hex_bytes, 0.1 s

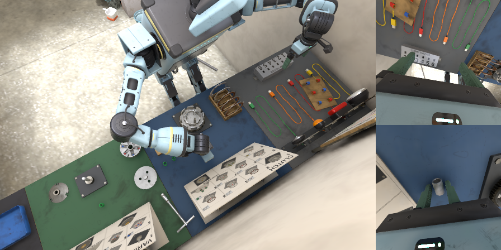R 75 1039 265, 15 99 8, -51 1 86, 34. L 478 794 636, 2 100 0, -82 1 -57, 110. Base. Camera 1053, -1 93 37, 100 1 0

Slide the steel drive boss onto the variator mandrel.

800800800800800800B16800800800800800800000800800800
